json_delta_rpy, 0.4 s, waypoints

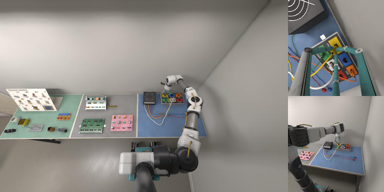R 696 -275 95, 4 -1 -100, 49 -87 3, 14, tips 0 -17 198, 6 2 195, -14 8 199. Base. Camera 43 -10 1200, 49 0 -87, -1 -100 0

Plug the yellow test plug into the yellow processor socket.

{"arm": {"position": {"x": 0.7, "y": 0.4, "z": -8.9}, "rotation": {"roll": -0.4, "pitch": 0.4, "yaw": 0.5}, "grip": 0.00, "thumb": {"thumb_x": -1.0, "thumb_y": 12.0, "thumb_z": -3.8}, "index": {"index_x": -1.4, "index_y": -1.3, "index_z": -0.4}, "middle": {"middle_x": 12.0, "middle_y": -15.3, "middle_z": -6.3}}, "base": {"forward": -0.1, "left": 0.2, "turn_left": 0.0}}
